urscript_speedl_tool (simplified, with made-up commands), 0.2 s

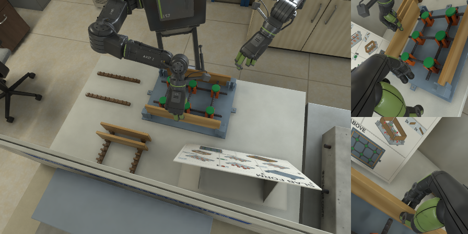R -49 803 408, 2 100 4, -24 4 -97, 7, tips 15 33 124, 23 56 125, 6 55 125, -10 43 56, -22 42 51. L 225 724 598, 0 100 -1, 82 0 57, 49, tips 15 -15 124, 24 -79 125, 6 -78 125, -10 -40 66, -22 -40 60. Base. Camera 916, -8 89 44, 100 9 0

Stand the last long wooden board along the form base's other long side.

right: speedl(in_tool([-0.003, -0.004, 0.002, -0.04, -0.03, 0.00]), a=5)
right: rq_move(255)
right: set_thumb([-0.007, 0.005, -0.003])
right: set_index([0.000, 0.000, 0.000])
right: set_middle([0.000, 0.000, 0.000])
right: set_ring([0.000, 0.000, 0.000])
right: set_little([0.000, 0.000, 0.000])
left: speedl(in_tool([0.000, 0.000, 0.000, 0.00, 0.00, 0.00]), a=5)
left: rq_move(124)
left: set_thumb([0.000, 0.000, 0.000])
left: set_index([0.000, 0.000, 0.000])
left: set_middle([0.000, 0.000, 0.000])
left: set_ring([0.000, 0.000, 0.000])
left: set_little([0.000, 0.000, 0.000])
set_base([0.000, 0.000, 0.00])
